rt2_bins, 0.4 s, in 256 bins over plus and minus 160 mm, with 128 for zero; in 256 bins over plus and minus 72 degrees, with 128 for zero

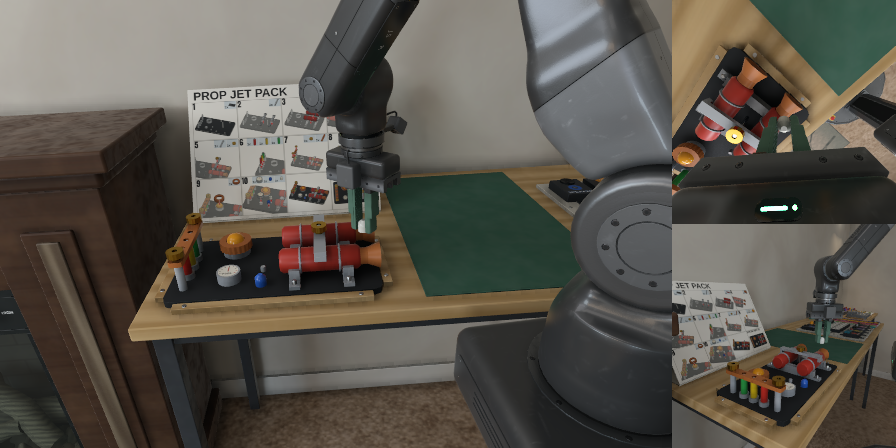R 400 200 902, 0 -1 -100, -73 -69 1, 17. Camera -235 312 1229, 89 -9 -45, -13 -99 -4

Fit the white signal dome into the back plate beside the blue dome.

0 139 198 137 129 128 126 255
